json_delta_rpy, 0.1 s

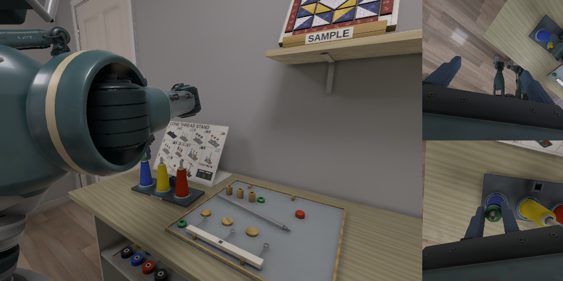R 565 31 956, 31 1 -95, 3 -100 -1, 29. L 493 308 1232, 0 0 -100, 0 -100 0, 110. Base. Camera -224 -430 1217, 96 20 -22, 20 -98 -1

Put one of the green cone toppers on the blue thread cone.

{"right": {"position": {"x": 0.0, "y": 0.0, "z": 2.1}, "rotation": {"roll": 0.0, "pitch": 0.0, "yaw": -0.2}, "grip": 0.01}}
